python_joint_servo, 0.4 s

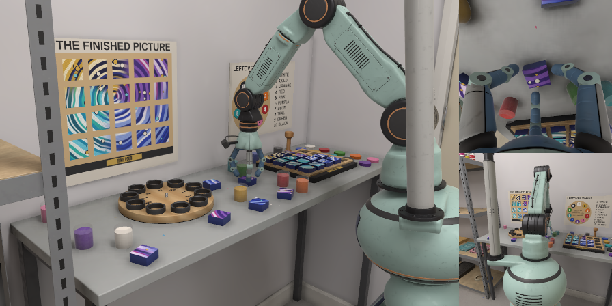R joints 4 30 108 1 35 52, 456 -30 886, -1 0 -100, 56 -83 -1, 62, tips 0 -39 147, 34 19 146, -34 20 147. Torso joints 279. Base. Camera -167 1119 1297, 50 -83 -25, -85 -52 2
arm.servo_j([0.064, 0.516, 1.888, 0.018, 0.619, 0.904])
arm.gripper.move(0.062)
arm.move_thumb(0.000, -0.039, 0.147)
arm.move_index(0.034, 0.019, 0.146)
arm.move_middle(-0.034, 0.020, 0.147)
torso.move(0.279)
base.move(0.000, 0.000, 0.000)

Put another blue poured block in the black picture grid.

arm.servo_j([0.064, 0.539, 1.888, 0.019, 0.593, 0.903])
arm.gripper.move(0.035)
arm.move_thumb(0.000, -0.028, 0.145)
arm.move_index(0.024, 0.014, 0.145)
arm.move_middle(-0.022, 0.013, 0.145)
